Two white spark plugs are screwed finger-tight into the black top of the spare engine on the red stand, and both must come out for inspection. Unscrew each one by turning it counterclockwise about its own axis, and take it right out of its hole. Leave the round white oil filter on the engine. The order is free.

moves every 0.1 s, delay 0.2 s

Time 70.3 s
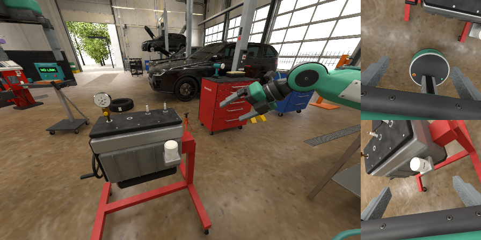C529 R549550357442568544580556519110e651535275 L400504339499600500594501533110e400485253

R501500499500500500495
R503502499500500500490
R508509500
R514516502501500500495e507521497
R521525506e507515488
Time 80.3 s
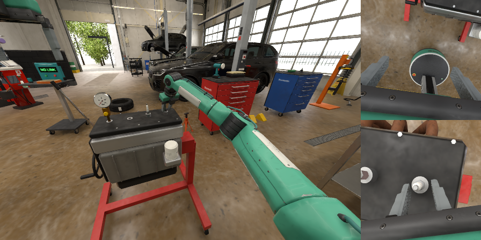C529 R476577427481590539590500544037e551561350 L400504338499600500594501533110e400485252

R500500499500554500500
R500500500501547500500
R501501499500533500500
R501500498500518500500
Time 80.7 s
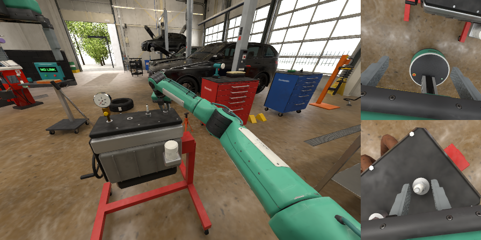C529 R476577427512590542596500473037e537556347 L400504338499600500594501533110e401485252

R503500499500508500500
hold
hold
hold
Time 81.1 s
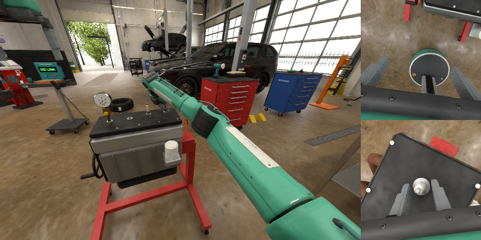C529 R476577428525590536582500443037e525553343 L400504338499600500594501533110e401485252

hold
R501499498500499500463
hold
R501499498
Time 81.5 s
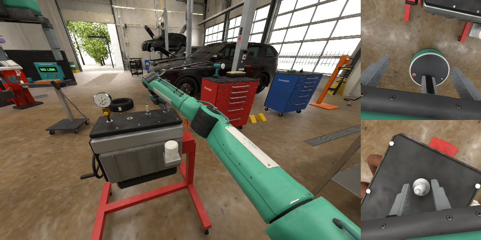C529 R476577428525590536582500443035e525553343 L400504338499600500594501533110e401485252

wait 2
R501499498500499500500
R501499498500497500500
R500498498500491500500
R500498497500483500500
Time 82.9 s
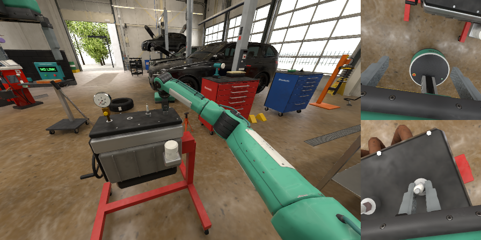C529 R476577427491590543598500521016e549560349 L400504338499600500594501533110e401485251

R503496497500460500500
R503496498500460500500
R503497498500461500500
R503497498501463500500
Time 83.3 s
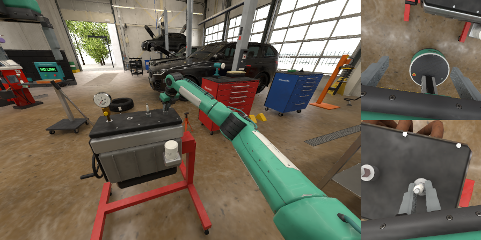C529 R476577427468590530569501573016e555562349 L400504338499600500594501533110e401485251

R503498499501469500500
R503498499501476499500
R503498499501486499500
R503499499500493500521
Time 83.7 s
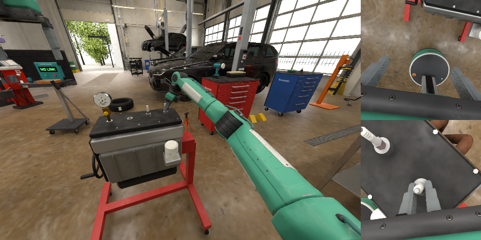C529 R476577427457590509522501597016e549560349 L400504338499600500594501533110e401485251

hold
hold
R501499499
hold
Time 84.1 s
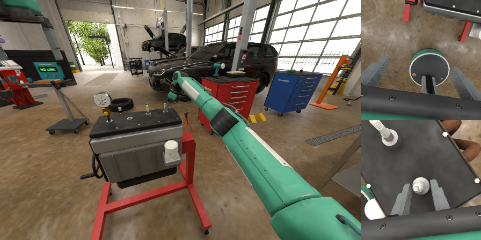C529 R476577427456590503508501600037e544557348 L400504338499600500594501533110e401485252

R500499498500503499500
R501499497500509500500
R502497497500523500500
R504496498500537500500e528511503
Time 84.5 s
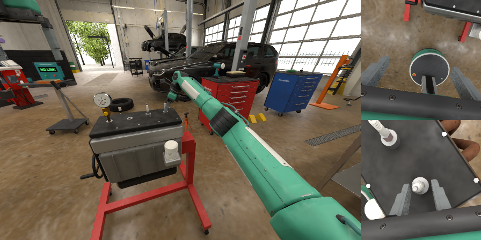C529 R476577428456590504510500600037e544557348 L400504338499600500594501533110e400485252

R502497497500547500500
R501498497500553500500
R498499497500556500500
R497499498500557500500
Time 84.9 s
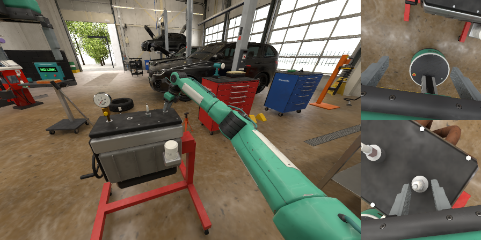C529 R477576427464590524555500583037e555561350 L400503338499600500594501533110e400485252

R498499499500558500500e465487497
R499499499500558500500
R500500499500554500500
R500501500500548500500
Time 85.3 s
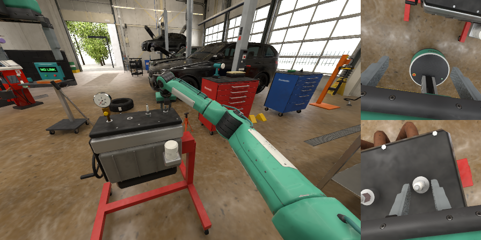C529 R476576427493590543599500515037e549559349 L400503338499600500594501533110e401485252

R501502500500534500500
R501501499500520499463
R503500499500509500500
hold
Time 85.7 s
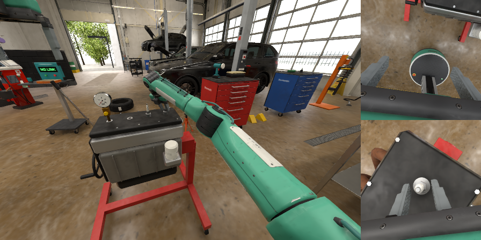C529 R476577427522590538586500450037e529553344 L400504338499600500594501533110e401485252

hold
R501499499
R501499499500498500500
R501499499501497500500
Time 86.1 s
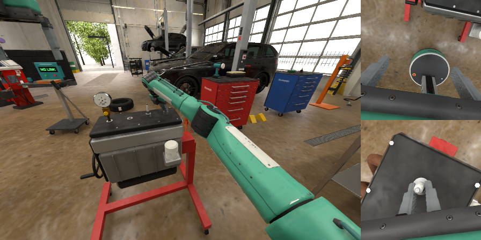C529 R476577427525590536582500443016e525552343 L400503338499600500594501533110e401485252

R501499499501491500500
R501498498500484500500
R501498498500475500500e530507509
R501497498500467500500
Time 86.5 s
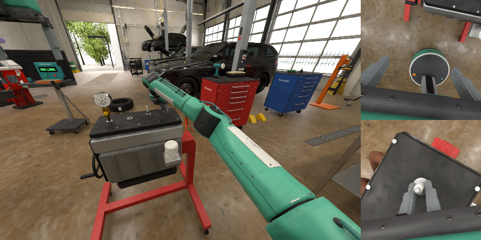C529 R476577427522590538587500451016e528553344 L400503338500600500594501533110e401485252

R501497498500462500500
R502497498500461500500
R502497498500460500500
R502497498500460500500e524505502
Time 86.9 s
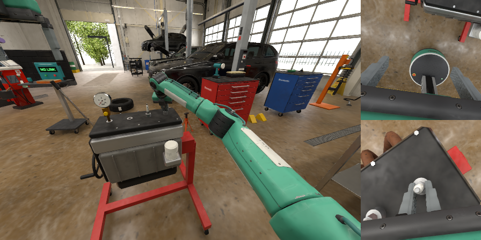C529 R476577427501590544600500498016e543558348 L400504338499600500594501533110e400485251

R502497498500460500500
R502497498501459500500
R502497498501459500500
R503497498500460500500
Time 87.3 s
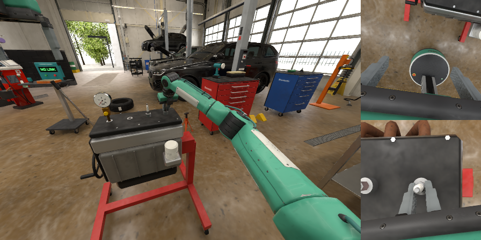C529 R476577427476590537584501554016e554561350 L400503338499600500594501533110e401485252

R502497499500461499500
R502498499501462500500
R502498499501469500500
R502499499501476500500
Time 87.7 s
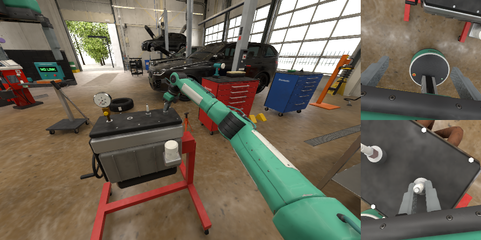C529 R476577427458590514533501594016e551561349 L400504338499600500594501533110e401485252

R502499499501485500500
R502499499500492499500
hold
hold
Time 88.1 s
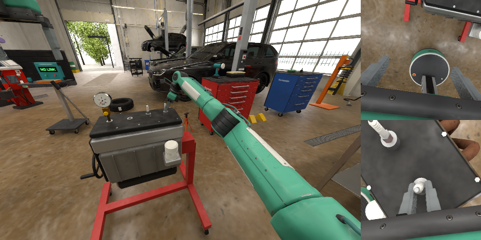C529 R476577427456590504510500600016e546558349 L400504338499600500594501533110e401485252

R502499499501500500500
hold
hold
R502499499500501500521
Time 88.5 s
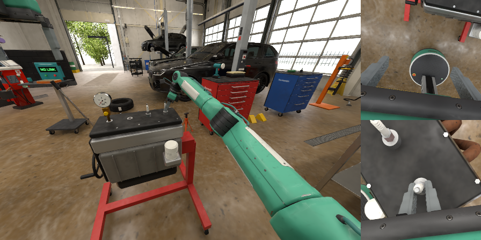C529 R476577427456590503508500600016e544557349 L400504338499600500594501533110e401485252

hold
hold
hold
hold
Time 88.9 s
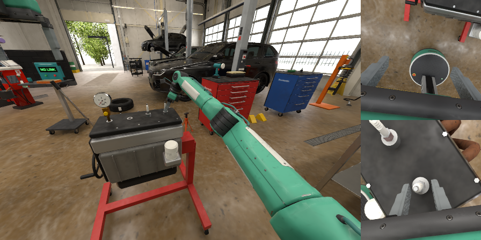C529 R476577427456590504508500600037e544557348 L400504338499600500594501533110e400485252

R501499498500503500500
R501498498500508500500
R502497498500521500500
R502496498500535500500e526511502
R502497497500546500500e523507502
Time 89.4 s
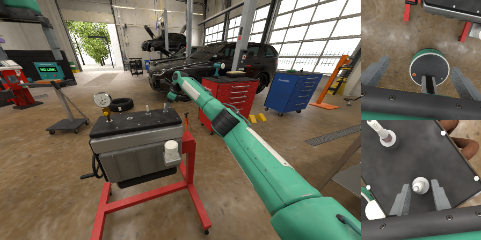C529 R476577427457590506514500599037e546558349 L400504338499600500594501533110e400485252

R501498497500552500500
R499499497500556500500
R498499498499557500500
R498499498499558500500
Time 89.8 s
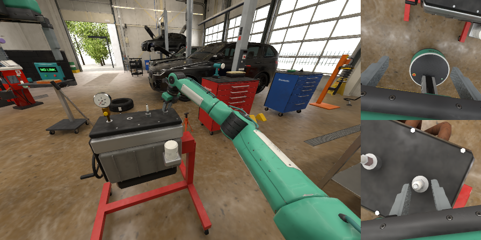C529 R476576427469590531569500572037e556561350 L400503338499600500594501533110e400485252

R498499499500558500500e455483494
R499501499501554500500
R501501500500549499500
R502502500500536500500
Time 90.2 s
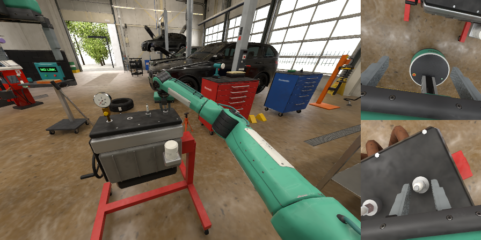C529 R476576427506590543599500486037e539555347 L400504338499600500594501533110e401485252

R501500499500521500463
R502500499500509500500
R501499499
hold
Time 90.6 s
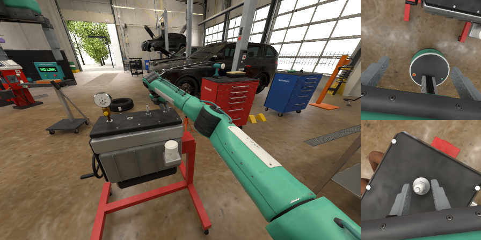C529 R476577427524590536584500445027e527552344 L400504338500600500594501533110e401485252

hold
hold
R501499499501498500500
R501499499501492500500
R501498498500484500500
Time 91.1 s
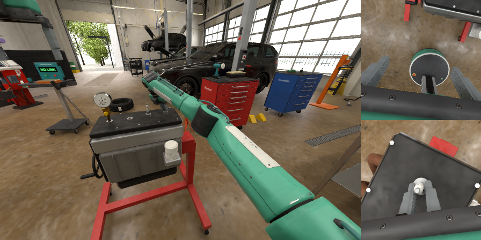C529 R476577427525590536582500443016e525552343 L400504338499600500594501533110e400485252

R501498498500475500500
R501497498500468500500
R501497498500463500500e537509507
R501497497500461500500
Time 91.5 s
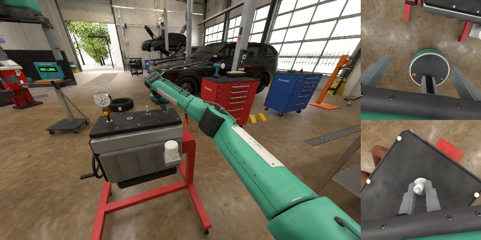C529 R476577427516590541593500463016e534555346 L400504338500600500594501533110e401485252

R502497497500460500500
R502497497500460500500
R502497498500460500500
R502497498500460500500
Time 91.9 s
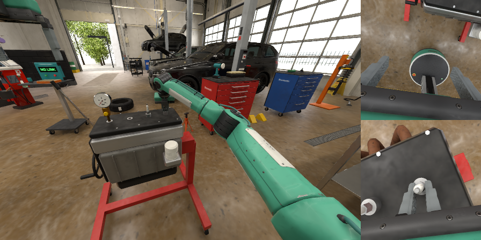C529 R476577427492590543598500519016e549560349 L400504338499600500594501533110e400485251

R502497498501460500500e505499501
R503497498501460500500
R503497499501460500500
R502498499500462499500
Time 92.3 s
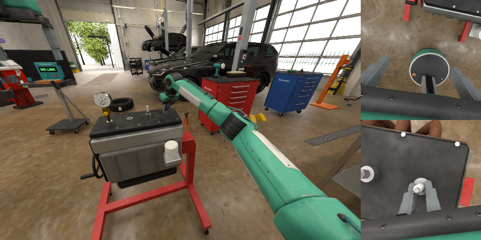C529 R476577427469590531571501570016e556562350 L400504338499600500594501533110e400485251

R502498499500468499500
R502499499501475500500
R502499499501484500500
R502499499500492500521
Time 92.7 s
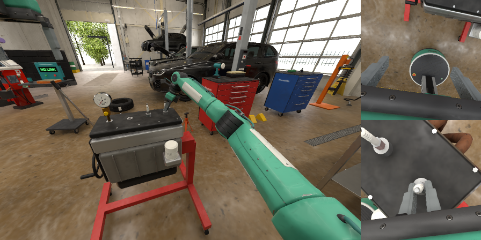C529 R476577427457590510524501597016e549559349 L400504338499600500594501533110e401485252

hold
hold
hold
hold
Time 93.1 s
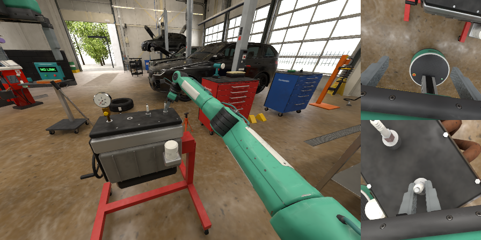C529 R475577427456590503508500600016e545557349 L400504338499600500594501533110e401485252

hold
hold
hold
hold
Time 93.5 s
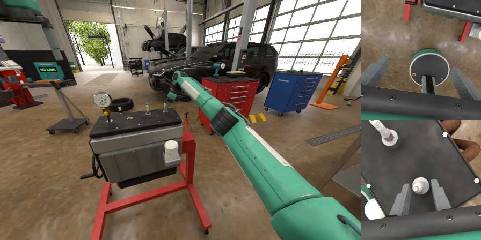C529 R476577427456590503508500600037e544556348 L400504338499600500594501533110e400485252

R501499498500502500500
R501499498500507500500
R502498498500520500500
R503496497500534500500
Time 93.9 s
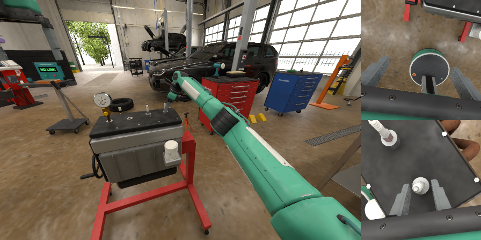C529 R476577427456590504511500599037e545557349 L400504338499600500594501533110e400485252

R502496497500545499500e523507501
R500498497500552500500
R499498497500555500500
R498499498500557500500
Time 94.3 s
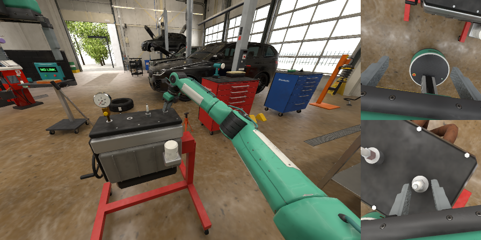C529 R476576427466590526560500580037e555561350 L400503338499600500594501533110e400485252

R498499499500558500500
R498500499500558500500
R499500499500555500500e448484491
R500501500500550500500
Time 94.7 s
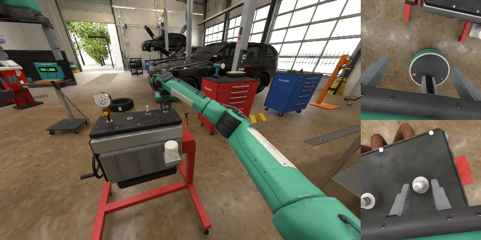C529 R476576427496590544600500509037e550559349 L400504338499600500594501533110e400485252

R502501500500538499500
R502501499500522500463
R502500499500510500500
hold
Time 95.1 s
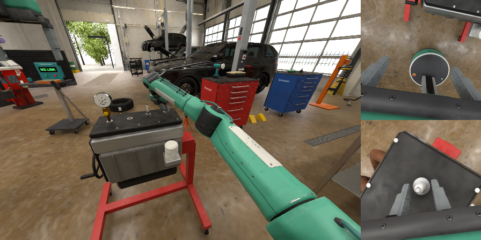C529 R476577427523590537585500447037e529553344 L400504338500600500594501533110e401485252

hold
hold
R501499498500499500500
R501499498501497500500
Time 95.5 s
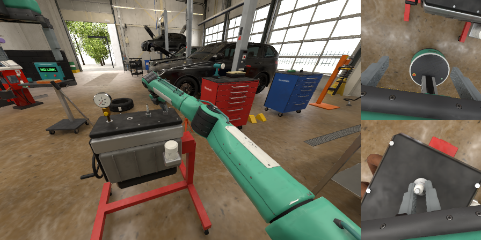C529 R476577427525590536582500443016e525552343 L400504338499600500594501533110e400485252

R501499498501492500500
R501498498500486500500
R501498498500477500500
R501497497500469500500e535507509
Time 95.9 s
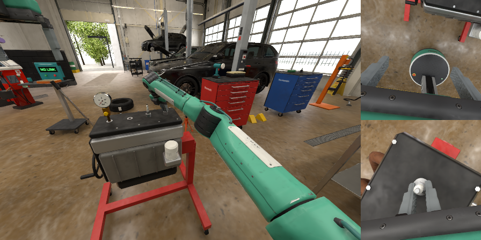C529 R476577427522590538587500450016e528553344 L400504338500600500594501533110e400485252

R501497497500464500500
R501497497500461500500
R501497497500460500500
R502497497500460500500
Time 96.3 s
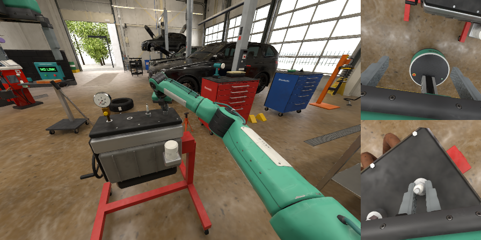C529 R476577427502590544600500494016e543556348 L400504338499600499594501533110e400485251

R502497497500460500500
R502497497500459499500
R503497497500459499500
R503497498500460500500
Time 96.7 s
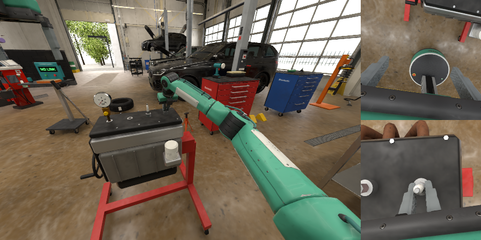C529 R476577427474590536582500558016e555562349 L400504338499600500594501533110e400485251

R503497498500461500500
R503497498500462499500
R502498499500467499500 L501499498
R502498499500474500500
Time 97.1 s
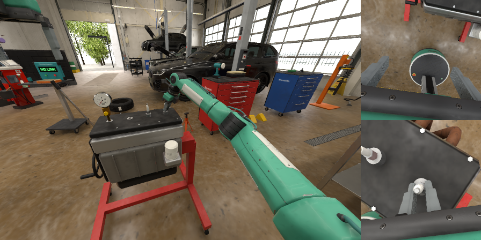C529 R476577427460590519542500591016e554562350 L400504338499600500594501533110e401485251

R502499499501483500500
R503499499501491500500
hold
hold
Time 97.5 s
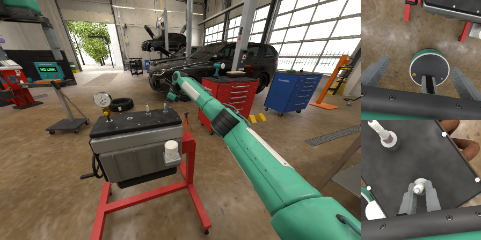C529 R475577427456590504510500600016e546558349 L400504338499600500594501533110e401485252

R503499499500500499521
R503499499500502499500
R503498499500506500500
R502498498500516500500e516505502
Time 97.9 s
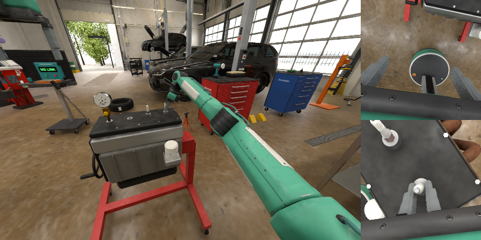C529 R476577427456590504508500600026e544557348 L400504338499600500594501533110e400485252

R502497498500527500500
R502497497500538500500
R501498497500547500500
R500499497499552500500
